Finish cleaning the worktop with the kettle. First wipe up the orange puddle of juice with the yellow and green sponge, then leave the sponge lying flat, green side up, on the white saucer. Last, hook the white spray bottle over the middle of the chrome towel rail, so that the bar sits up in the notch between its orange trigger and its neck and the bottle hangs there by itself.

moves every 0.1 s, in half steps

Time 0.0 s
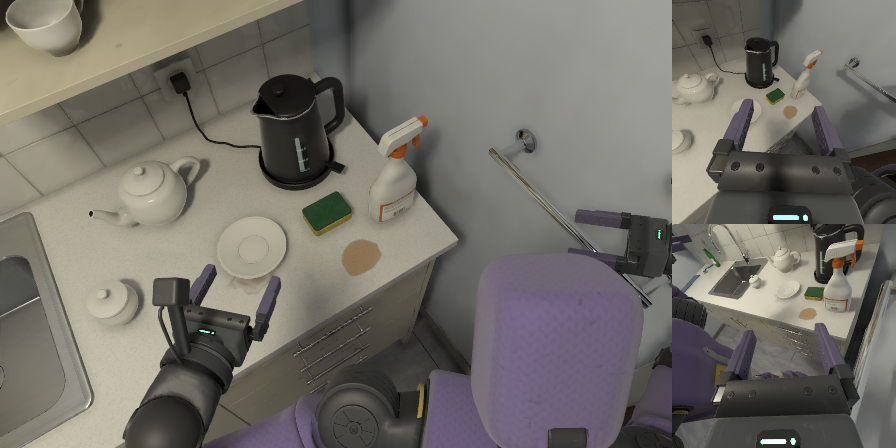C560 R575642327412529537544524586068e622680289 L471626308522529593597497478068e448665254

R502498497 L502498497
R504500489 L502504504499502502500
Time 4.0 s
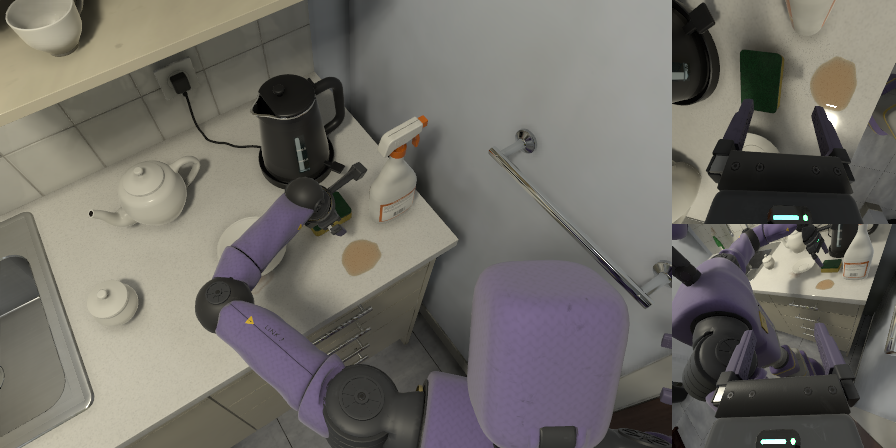C560 R593649286412529537544524586068e632689263 L493711376520592533551519416068e456661311

R500542496e503542495 L499540497e503566502
R500530496e505530496 L500528496e503554502
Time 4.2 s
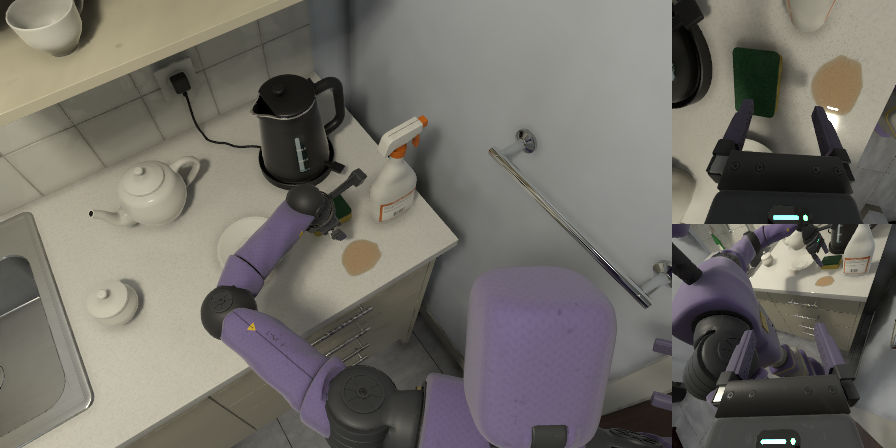C560 R594654285412529537544524586068e632694262 L492715376520592533551519416068e456669311

Re504514498 L500512496e505536503
hold
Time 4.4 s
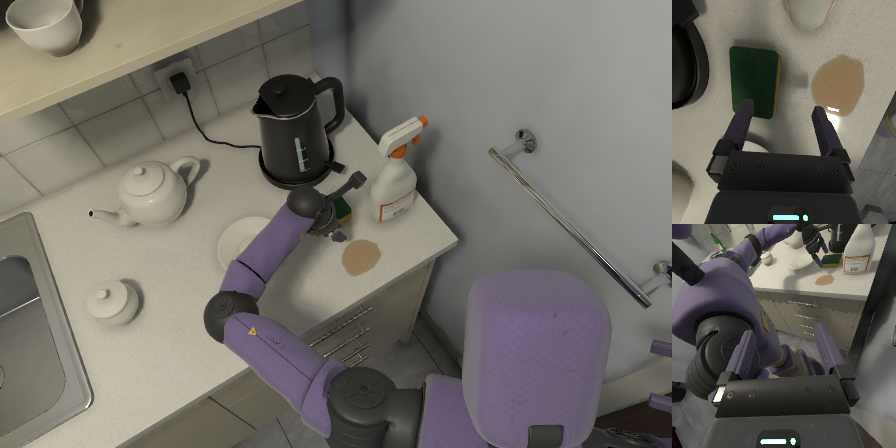C560 R594654285412529537544524586068e633696262 L493716376520592533551519416068e456673311

hold
hold
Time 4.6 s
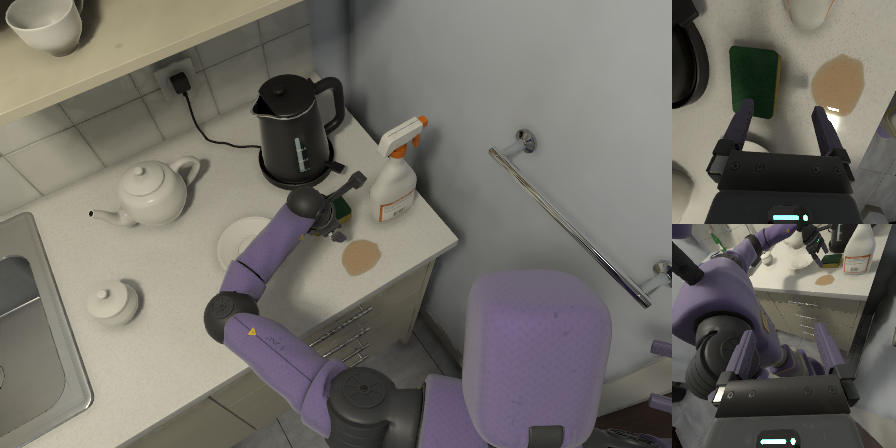C560 R594654285412529537544524586068e633696262 L493716376520592533551519416068e456673311

hold
R499500497 L498504511
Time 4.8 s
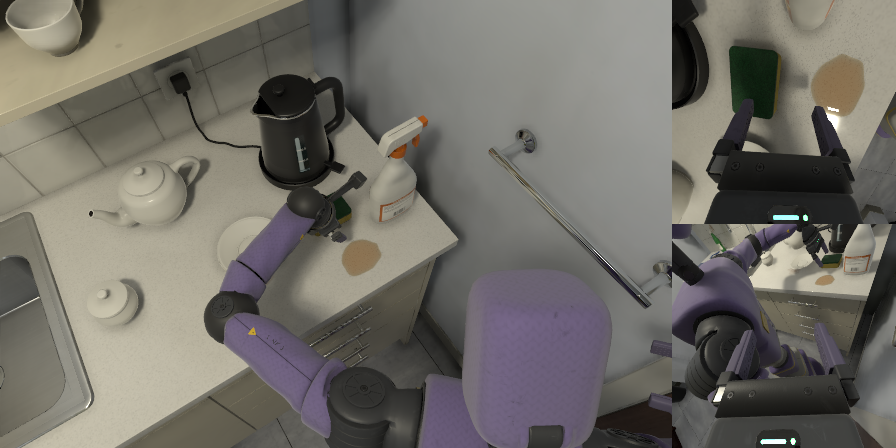C560 R594654285412529537544524586068e633696262 L492716376520592533551519416068e456673311

L496508523
L495510532
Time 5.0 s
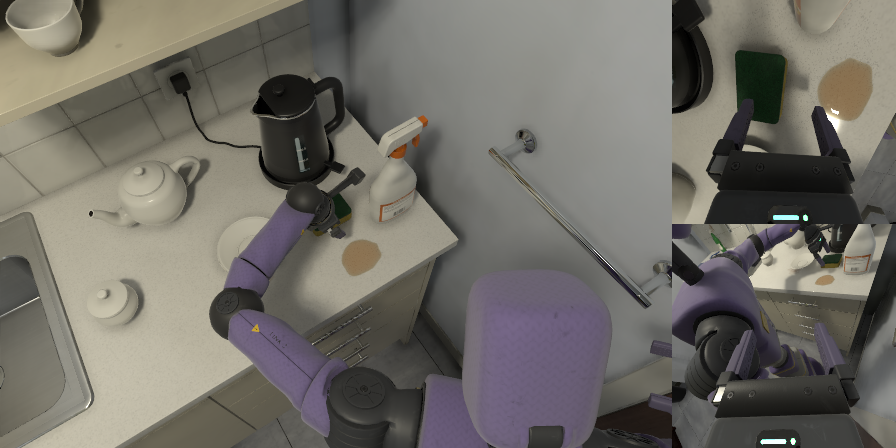C560 R593655285412529537544524586068e633696262 L492717380520592533551519416068e457674312

L494512538
L495516536
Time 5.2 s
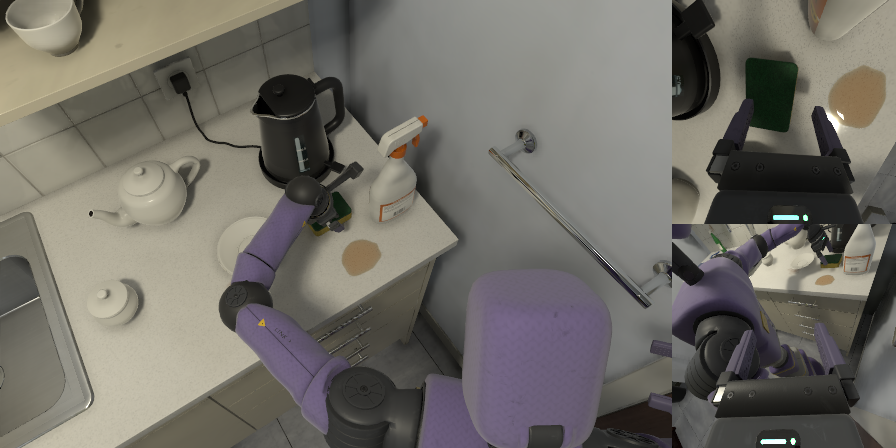C560 R594655285412529537544524586068e633696262 L491719384520592533551519416068e460675315

L495518532
L495518520
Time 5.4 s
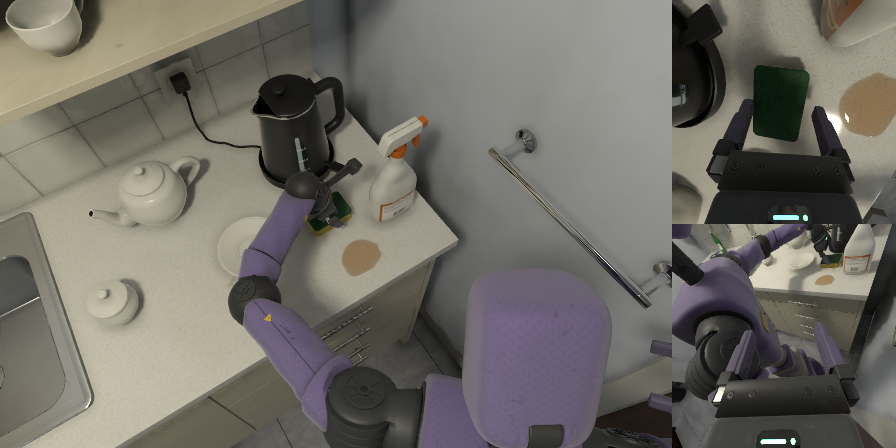C560 R594655285412529537544524586068e633696262 L491721388521592533551519416068e463676318

L494518510499498502500
L493514508
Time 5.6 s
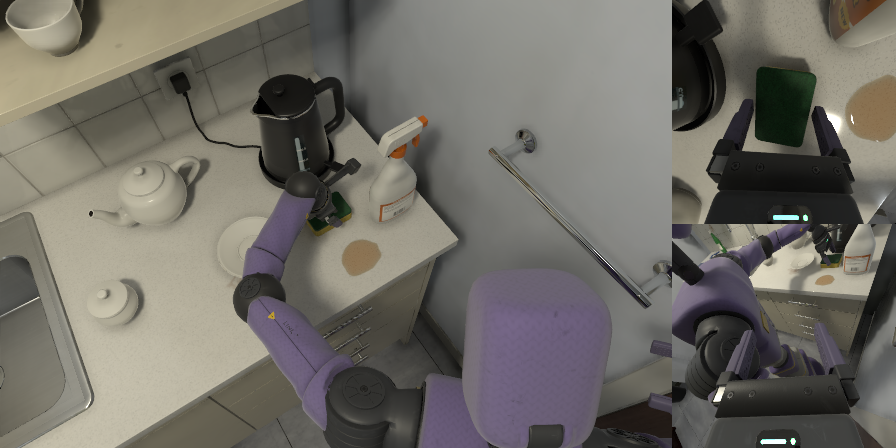C560 R594655285412529537544524586068e633696261 L490723389520593532551518416068e465677319

L492510509497500498500
L494514506486500492500
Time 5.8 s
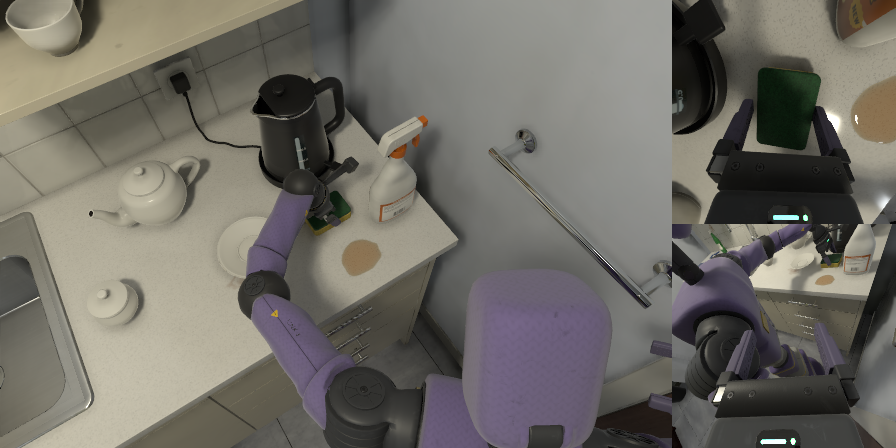C560 R594654285412529537544524586068e633696261 L489725390522593530551515416068e467678320

L498520499479500488500
L500518496483500490500
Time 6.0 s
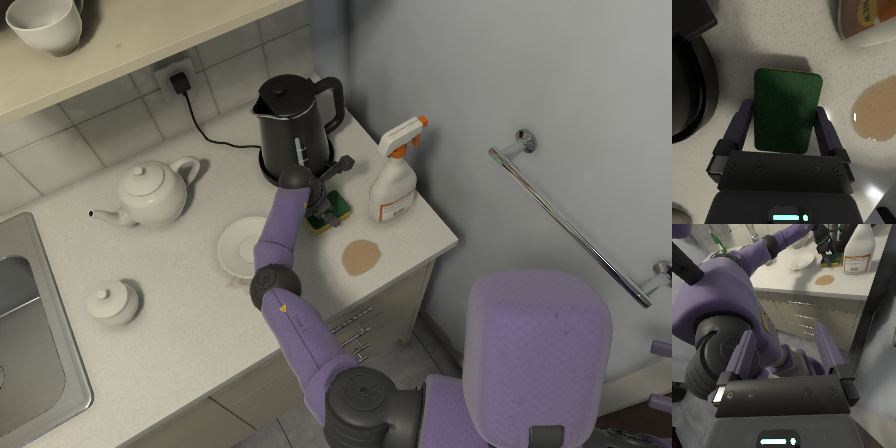C560 R594655285412529537544524586068e633696261 L489727390526594522552505415068e471678323

L500512496488500493500
L500504496493500496500
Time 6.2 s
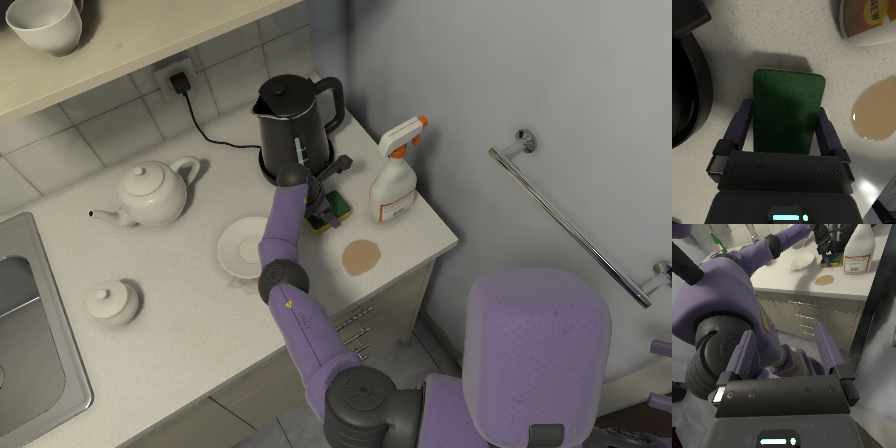C560 R594655285412529537544524586068e633696262 L489729390529594518552500415068e474678325

hold
hold
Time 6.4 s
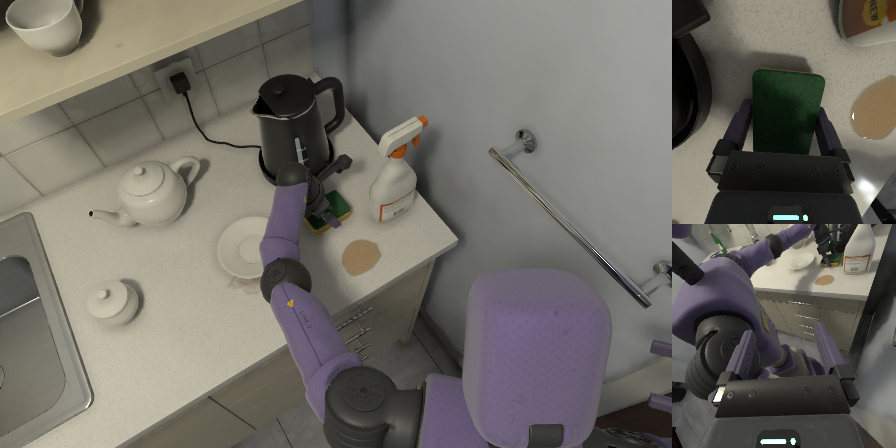C560 R594655285412529537544524586068e633696261 L489728390529594517552500414068e475678326

hold
hold
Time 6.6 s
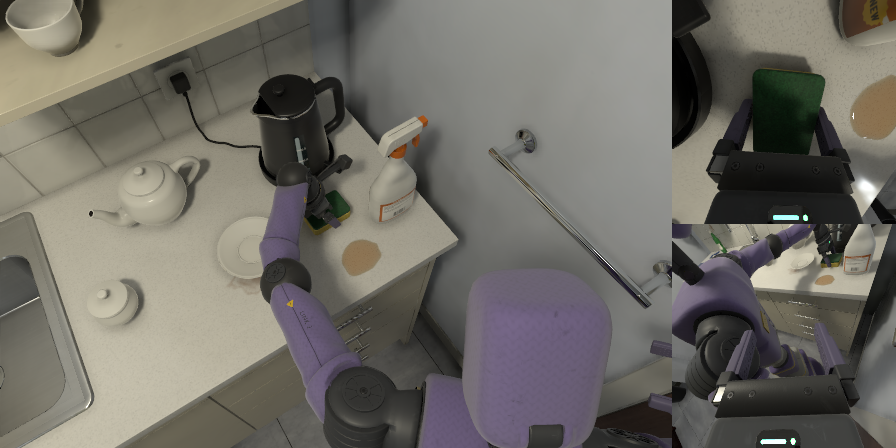C560 R594655285412529537544524586068e633696261 L489728390529594517552500415068e475678326

hold
L501498494
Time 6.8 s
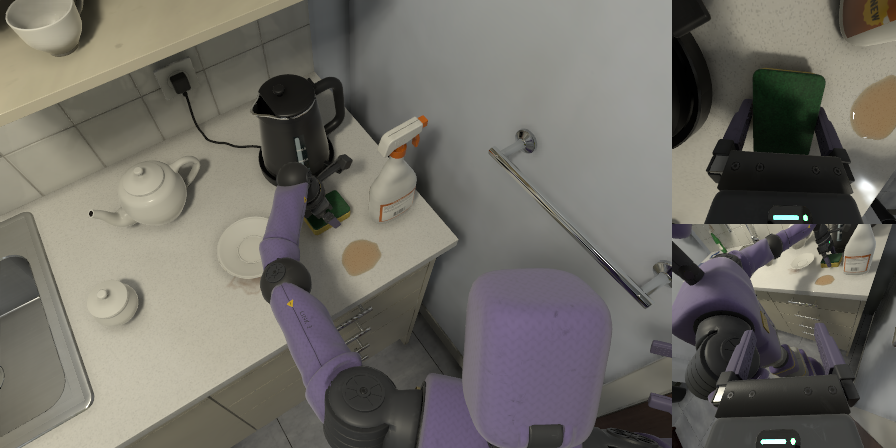C560 R594655285412529537544524586068e633696261 L489728390529594517552500415068e475678326

hold
hold
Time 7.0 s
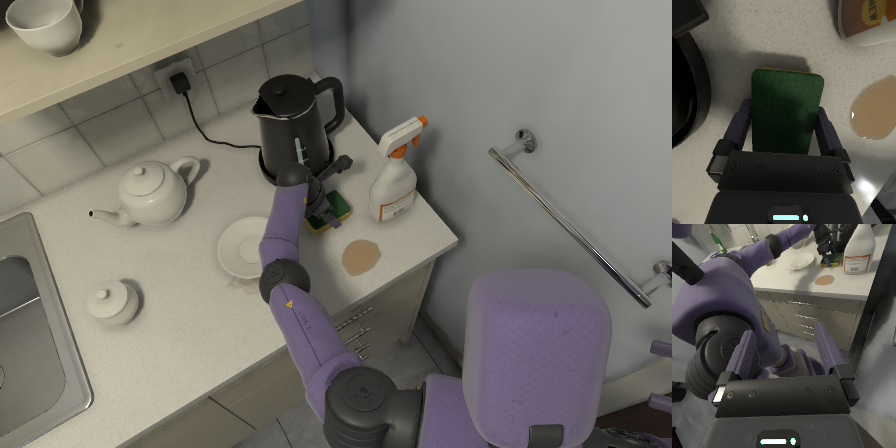C560 R594655285412529537544524586068e633696261 L489728390529594517552500415068e474678325

hold
L500498496501500498482
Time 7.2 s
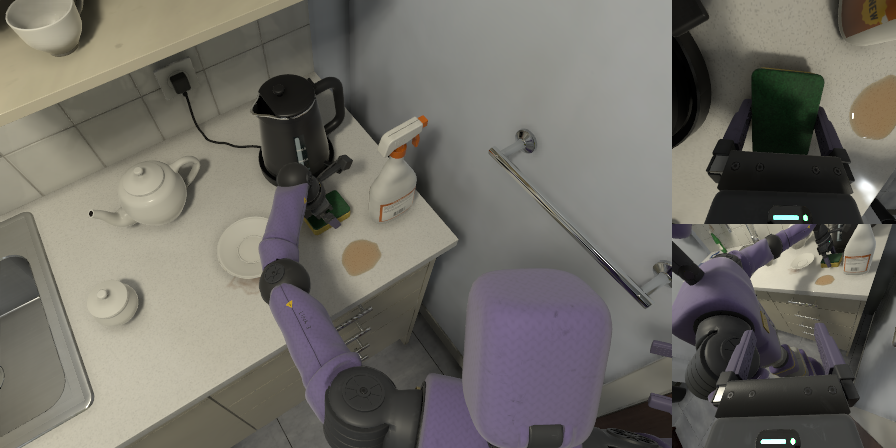C560 R594655285412529537544524586068e633696261 L490728390529594517552500415068e475678325

hold
L499498495500500500500
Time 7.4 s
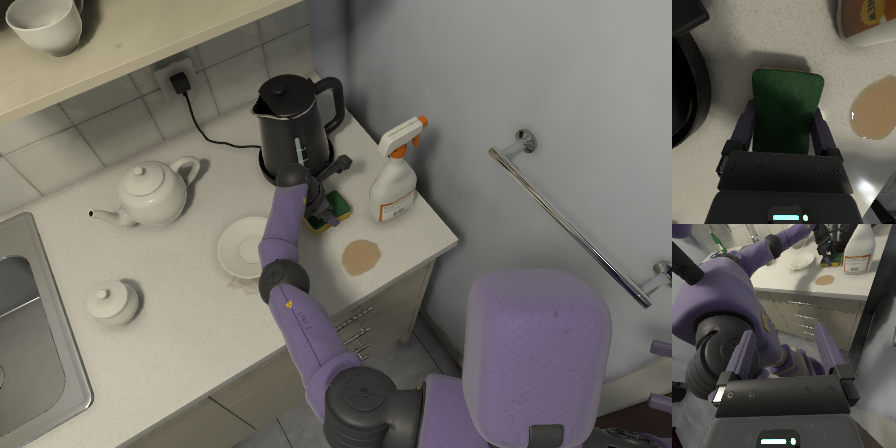C560 R594655285412529537544524586068e633696261 L489728390529594518552500415053e474678325

hold
hold
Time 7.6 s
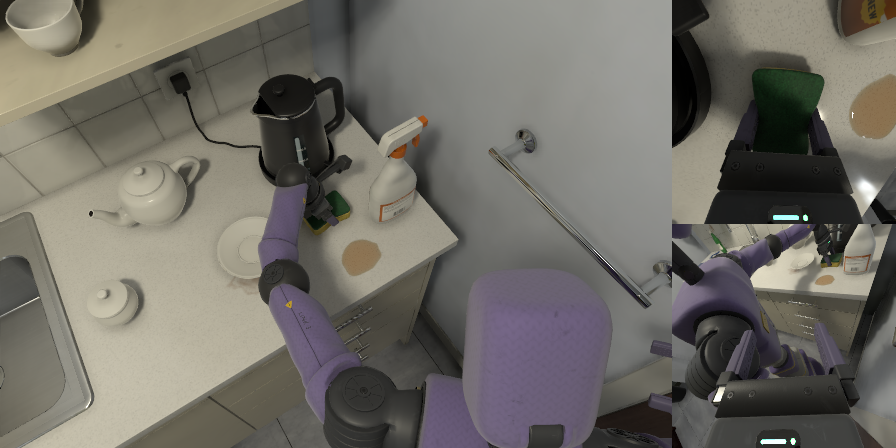C560 R594655285412529537544524586068e633696261 L489728390529594518552500415052e474678325

hold
L500500496500500500497
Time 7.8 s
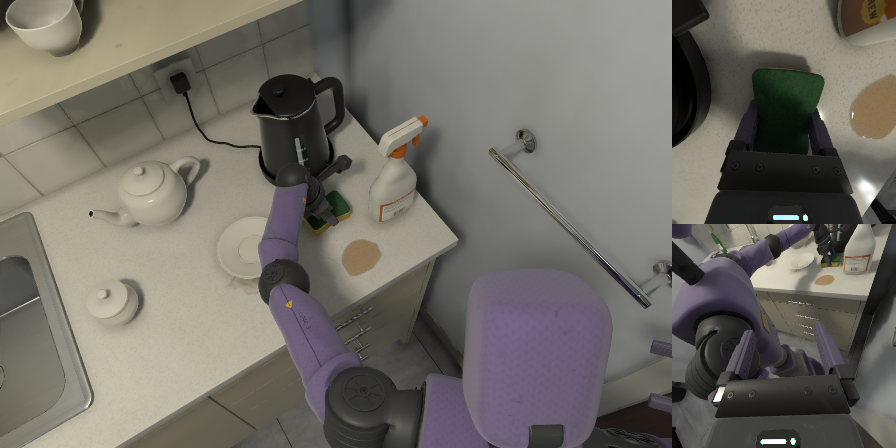C560 R594655285412529537544524586068e633696261 L489728390529594518552500415052e474678325

hold
L500498496
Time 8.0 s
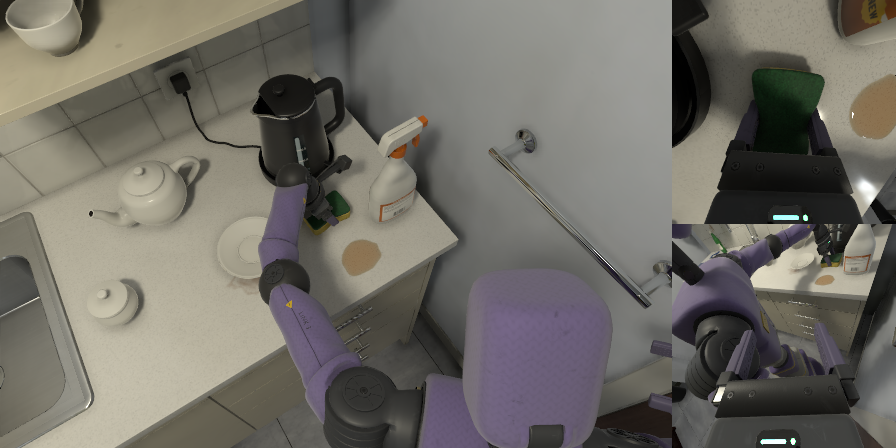C560 R594655285412529537544524586068e633696261 L489728390529594517552500415052e474678325

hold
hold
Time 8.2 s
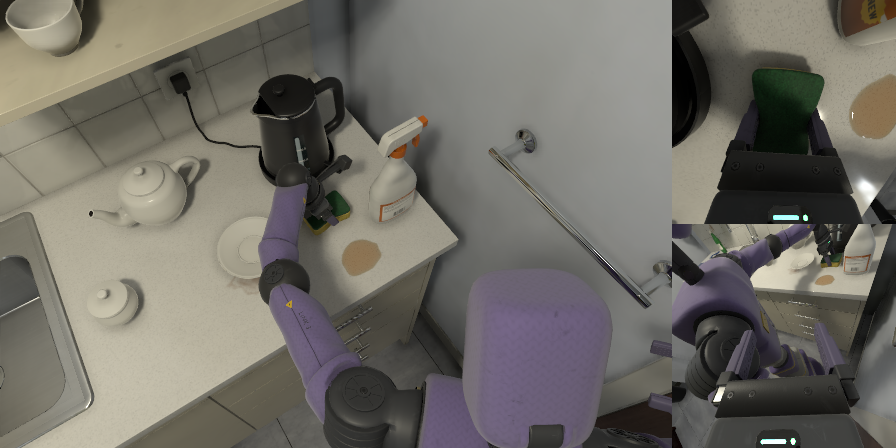C560 R594655285412529537544524586068e633696262 L489728390529594517552500415051e474678325

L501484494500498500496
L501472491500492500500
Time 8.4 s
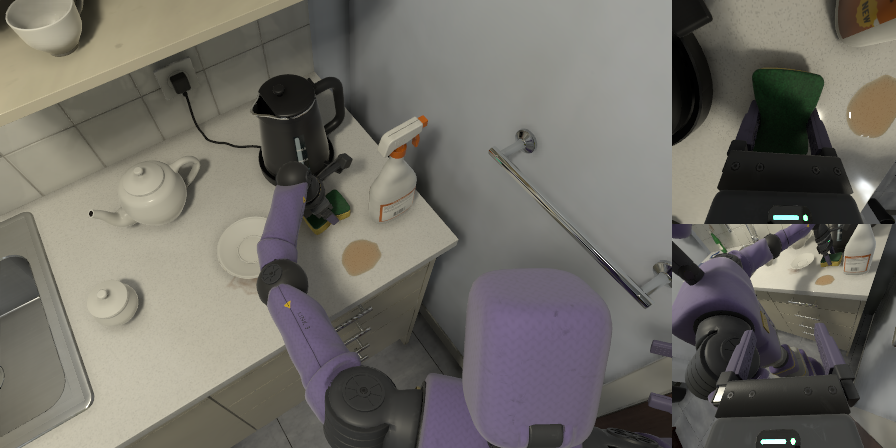C560 R594655285412529537544524586068e633696262 L489726390529594518553500415050e474678325

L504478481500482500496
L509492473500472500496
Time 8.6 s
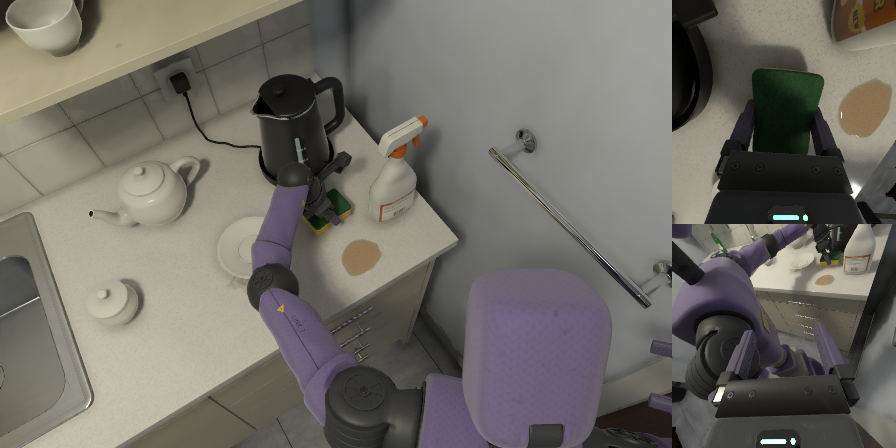C560 R594655285412529537544524586068e633696262 L490725388527594520560500420060e470677323

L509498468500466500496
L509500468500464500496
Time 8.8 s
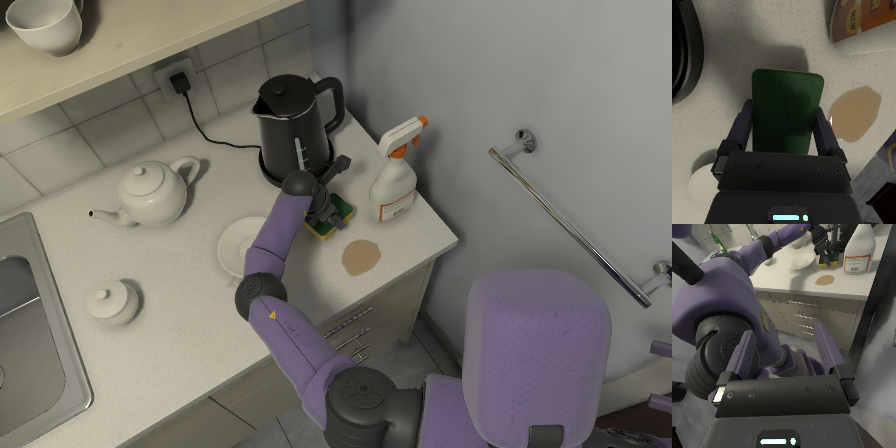C560 R593655285412529537544524587068e633696262 L491725385523594524571501429063e466678320

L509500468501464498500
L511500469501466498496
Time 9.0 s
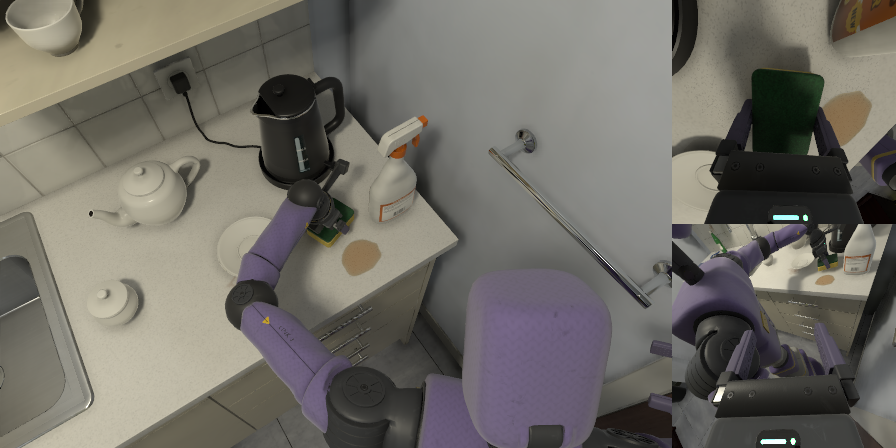C560 R593655285412529537544524587068e633696262 L492725381520594528580501440064e462677316

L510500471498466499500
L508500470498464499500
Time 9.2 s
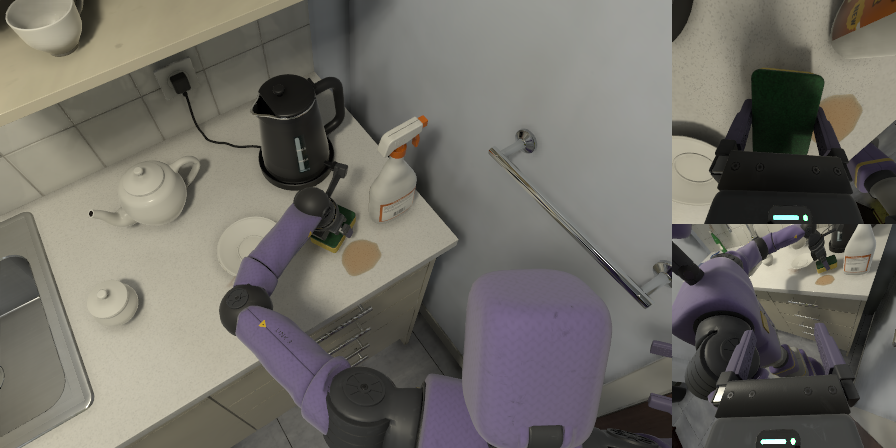C560 R593655285412529537544524586068e633696262 L493725378516594530587500451065e460677315

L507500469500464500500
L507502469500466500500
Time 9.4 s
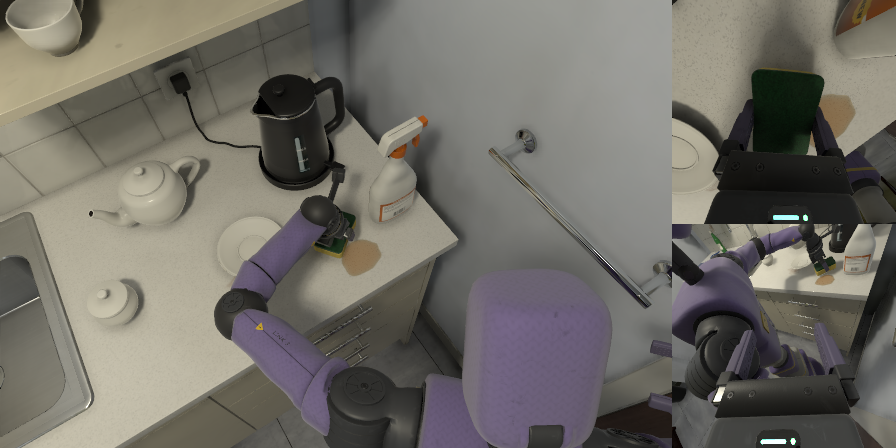C560 R594655285412529537544524587068e633696262 L494725375512594532593501464061e458677313

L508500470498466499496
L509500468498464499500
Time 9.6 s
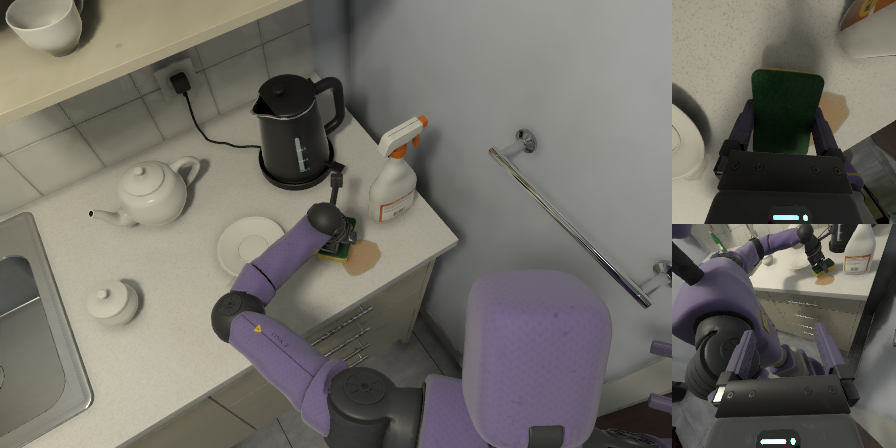C560 R593655285412529537544524586068e633696262 L495725372508594533597500476058e458677312

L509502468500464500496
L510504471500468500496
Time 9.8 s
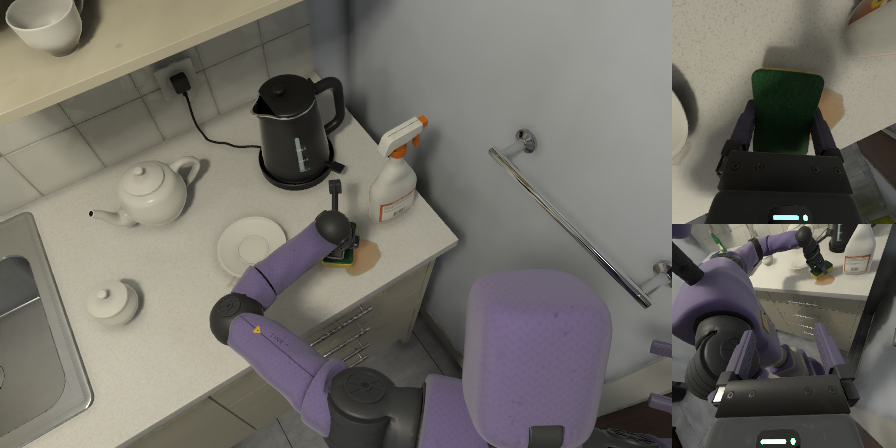C560 R594655285412529537544524586068e633696262 L496726369503594534599500490056e457677311

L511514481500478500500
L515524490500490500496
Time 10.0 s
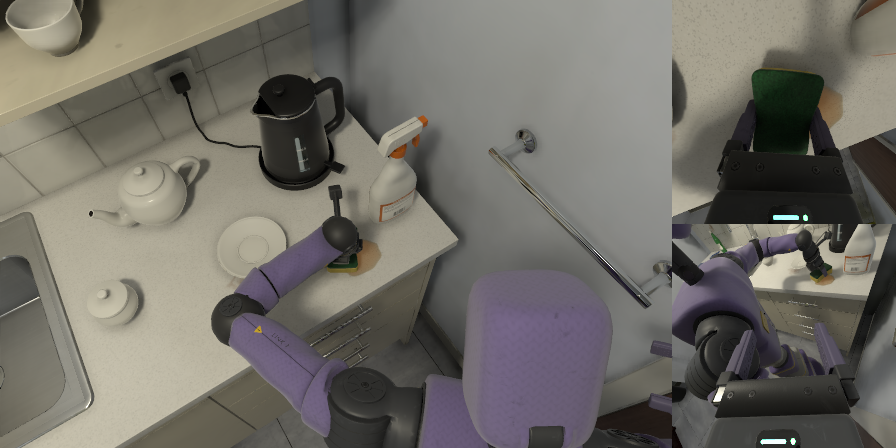C560 R594655285412529537544524586068e633696262 L498728367501594534600500497054e457678311

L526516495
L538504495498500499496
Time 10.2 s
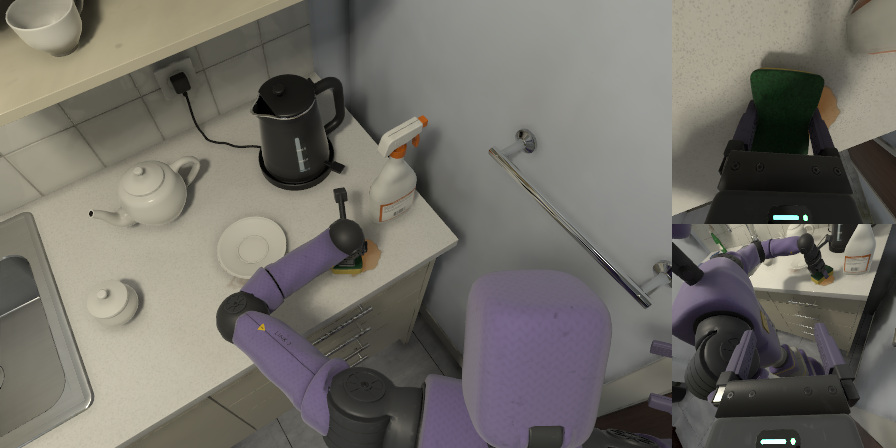C560 R593655285412529537544524586068e633696262 L501729367500594534600500498053e459679312

L546502497
L548500498500500500496
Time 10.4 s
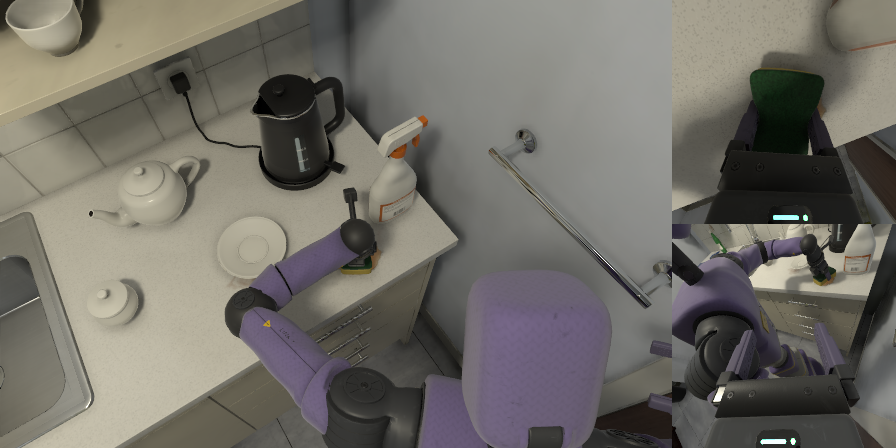C560 R593655285412529537544524586068e633696262 L506729367500594534600500498051e461681315

L546500497
L542500492501502498496
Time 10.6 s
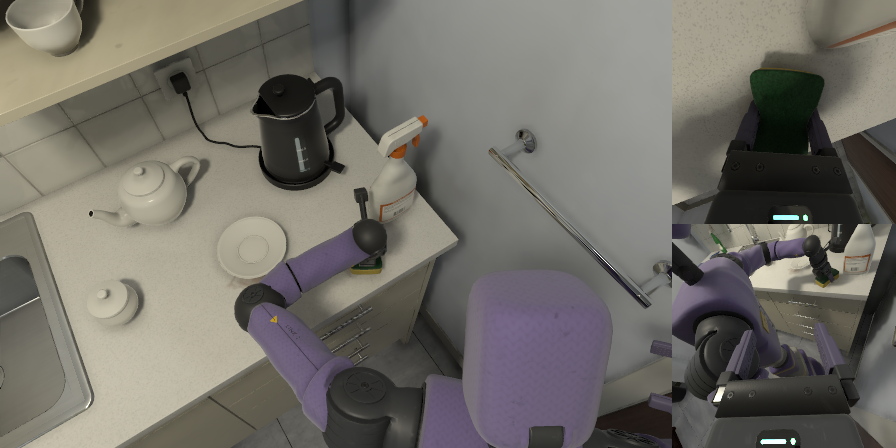C560 R594655285412529537544524586068e633696262 L511729367500594534600501498050e465682317

L526500476
L505500461498500499496
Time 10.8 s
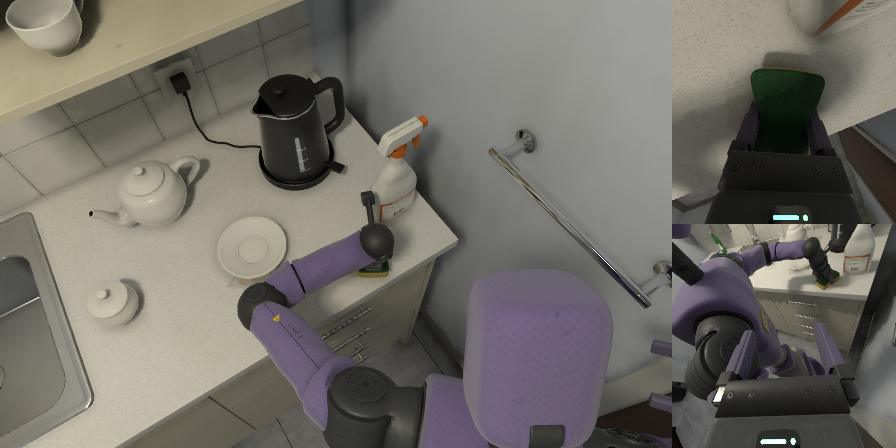C560 R594655285412529537544524586068e633696262 L513729364501594534600500497048e465683317

L480502472
L462502489500500500496
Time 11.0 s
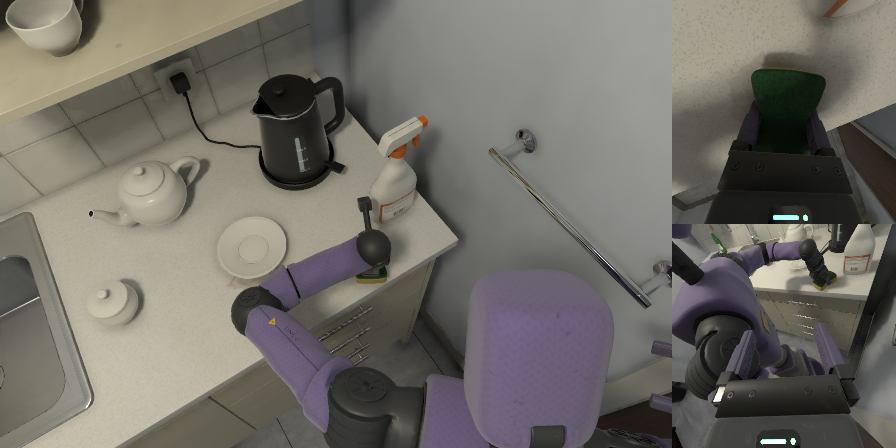C560 R594655285412529537544524586068e633696261 L511729361501594534600500498047e463682316

L453500497
L449500500500500500496
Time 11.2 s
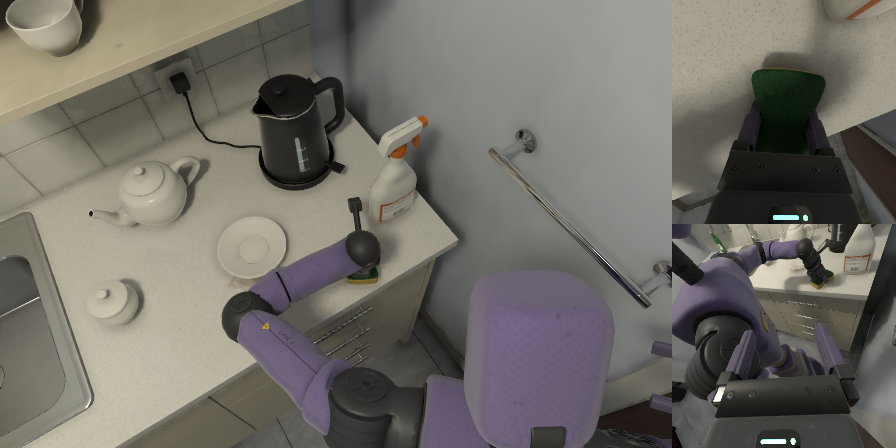C560 R594655285412529537544524587068e633696261 L505729361501594534600500498046e460681313

L451502501
L453498500
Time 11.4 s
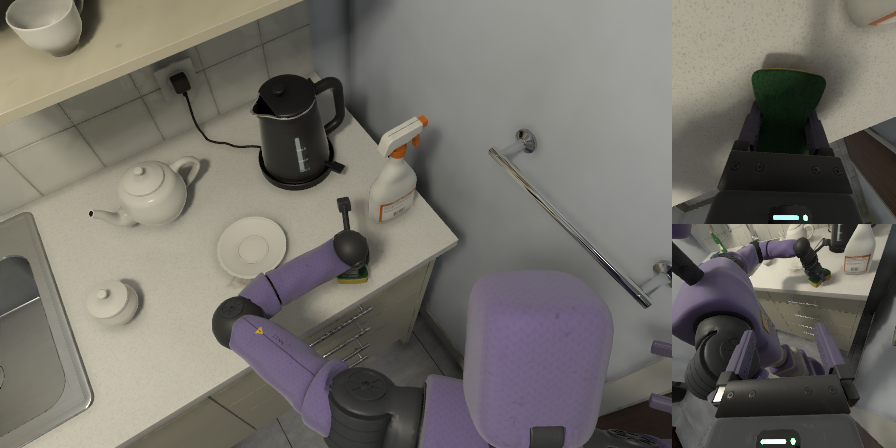C560 R594655285412529537544524587068e633696262 L500729362501594534600500498046e457679310

L463486499
L469474500500502500496
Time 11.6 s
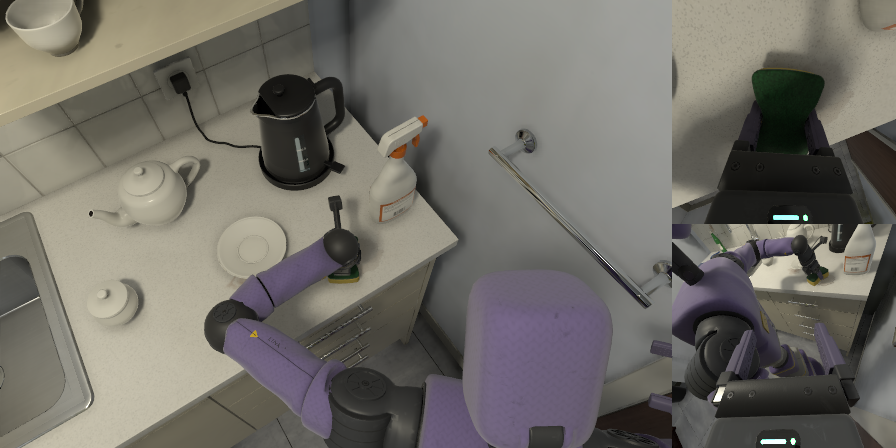C560 R594655285412529537544524586068e633696262 L497727362501594534600500498045e455677308

L453464505500500500505
L429462509
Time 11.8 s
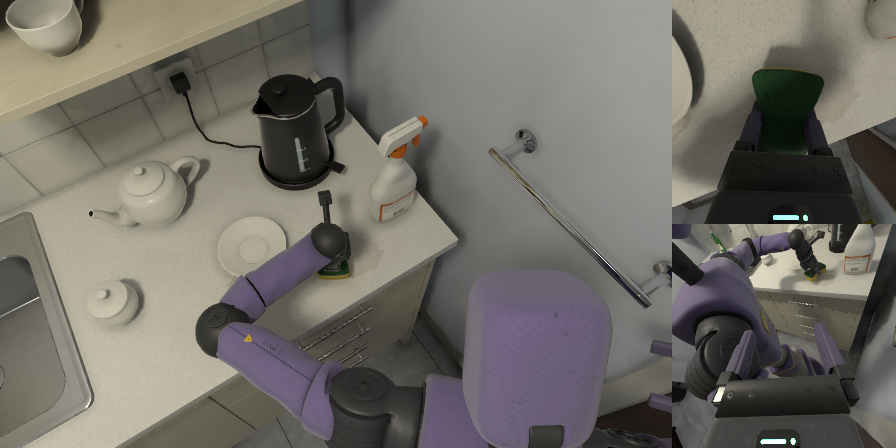C560 R594655285412529537544524586068e633696262 L490723363501594534600500498044e453674306

L413470513500500500505
L410480514
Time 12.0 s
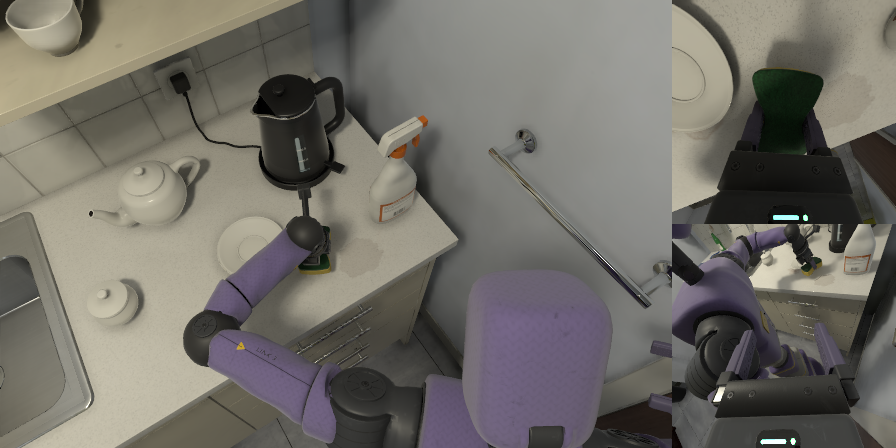C560 R594655285412529537544524586068e633696262 L481720364502594534600499497042e450671302

L428488511500500500505
L455492506
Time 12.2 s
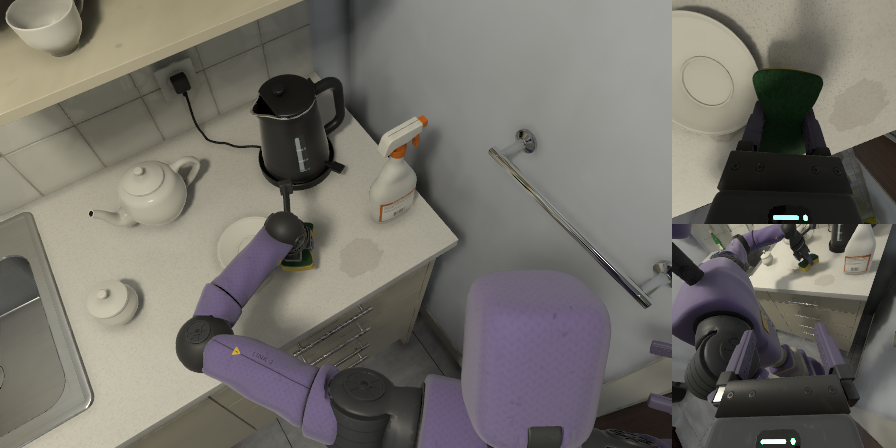C560 R593654285412529537544524586068e633696262 L473719366502594534600499497041e449669299

L480496502501500503505
hold
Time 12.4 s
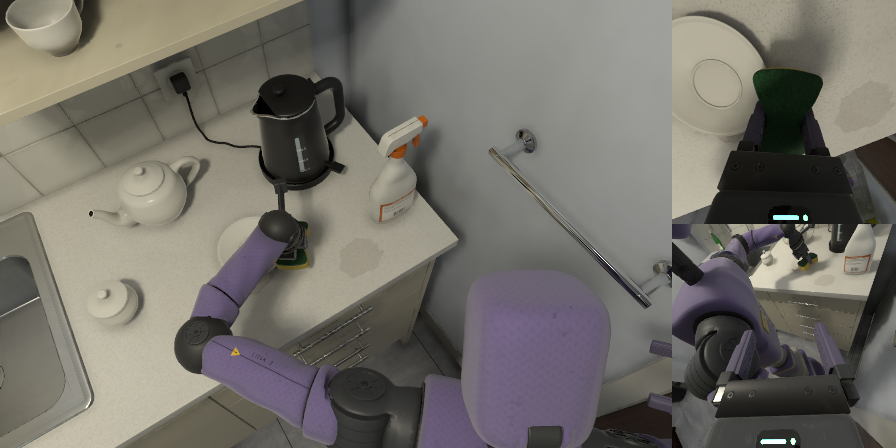C560 R593655285412529537544524586068e633696262 L472719366501594534600500497039e448668299

L502498497500500500505
hold
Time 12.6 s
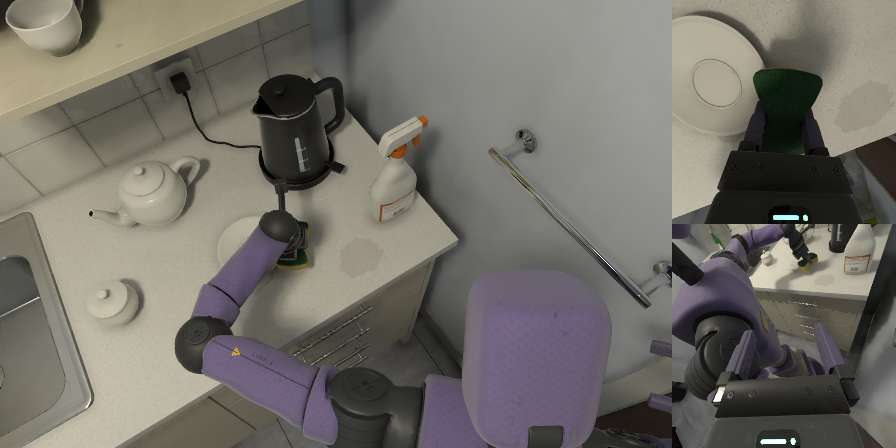C560 R593655285412529537544524586068e633696262 L472719366501594534600500497038e448668299

L499498497500500500505
hold
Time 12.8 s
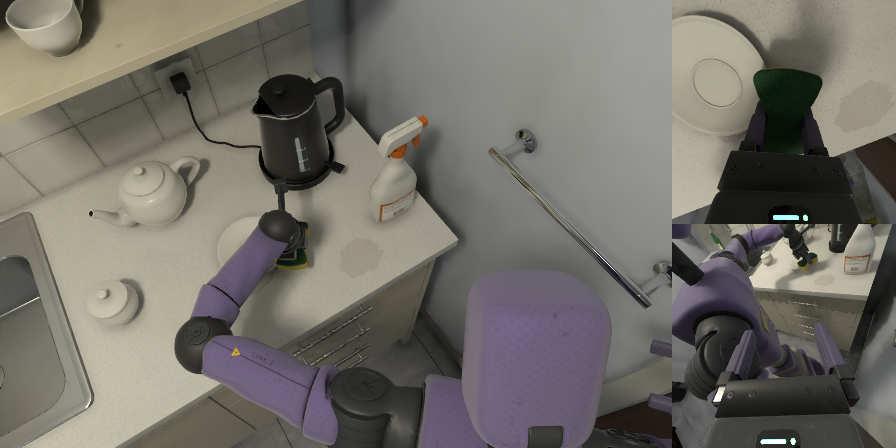C560 R593655285412529537544524586068e633696262 L472719366501594534600500497037e448668299

L489498498502500501505
L476498502
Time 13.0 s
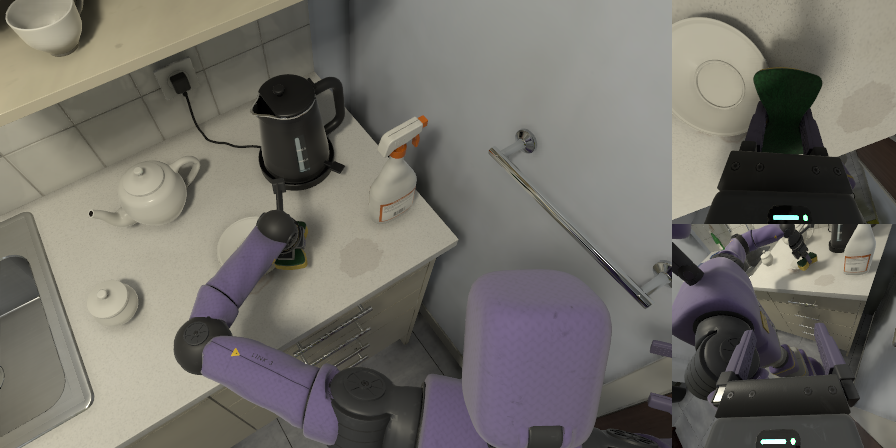C560 R593655285412529537544524586068e633696262 L470719366501594534600500497036e448668299

L452500506
L432500508
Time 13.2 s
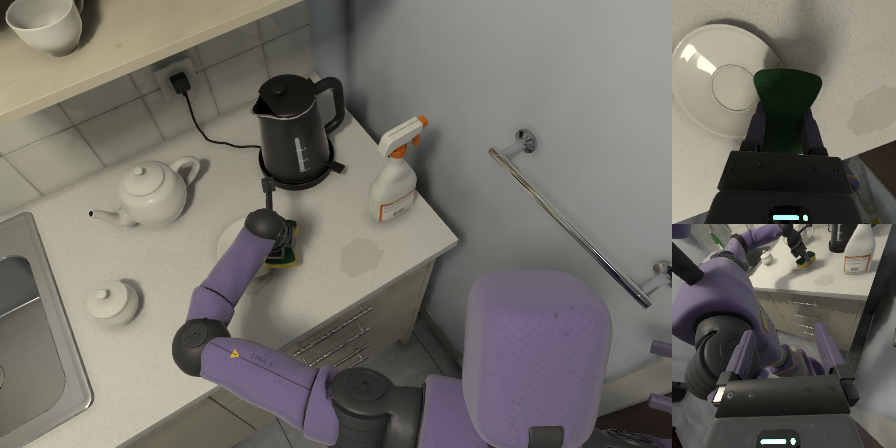C560 R594655285412529537544524586068e633696262 L464719368501594534600500497036e448667298

L421498511
L421500511
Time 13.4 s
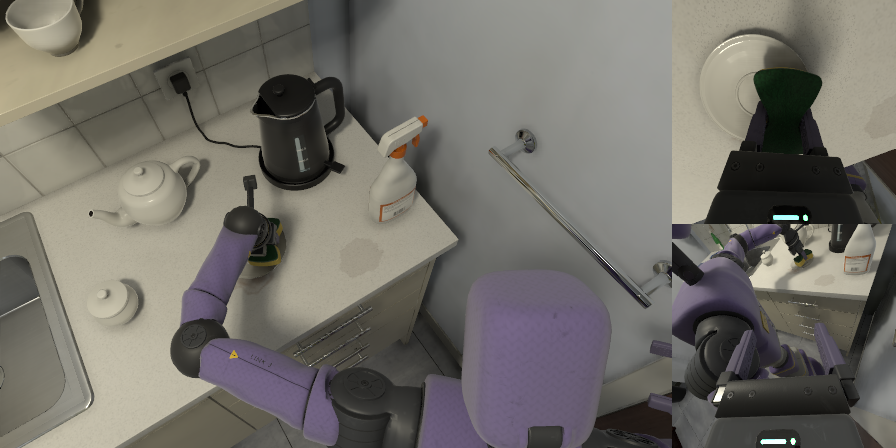C560 R593654285412529537544524586068e633696262 L455719369501594534600500497036e448667297

L442512507
L467526501
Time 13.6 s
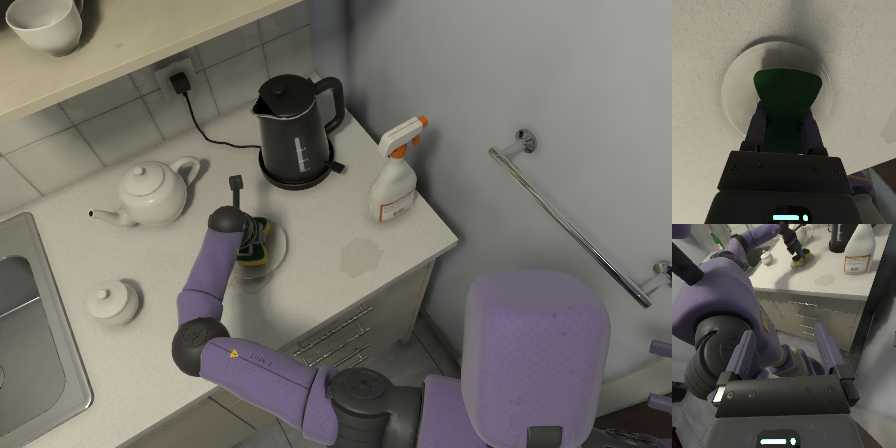C560 R593654285412529537544524586068e633696262 L449721370501594534600500497036e448668298

L487528499
L497522498
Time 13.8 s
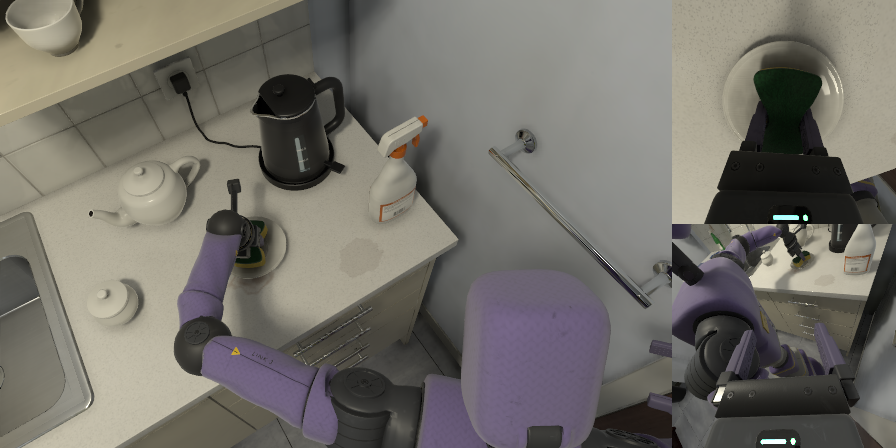C560 R593654285412529537544524586068e633696262 L448724370501594534600500497036e448669298

L502512497
L502502497
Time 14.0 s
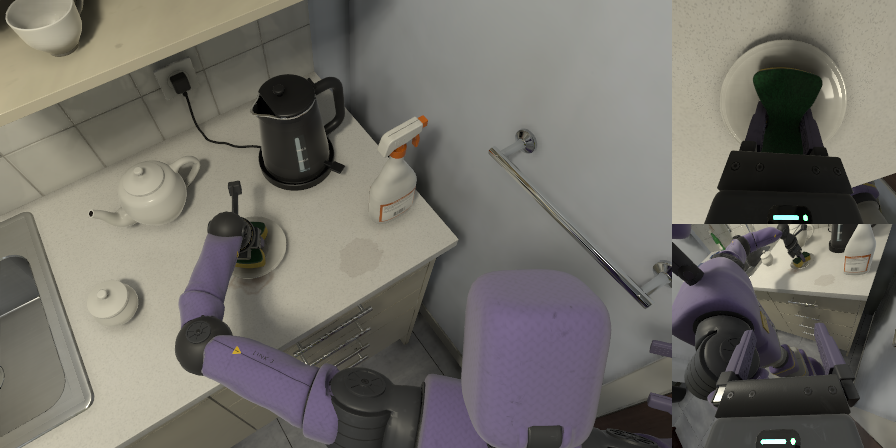C560 R593655285412529537544524586068e633696262 L448726370501594534600500497036e448669299

hold
hold
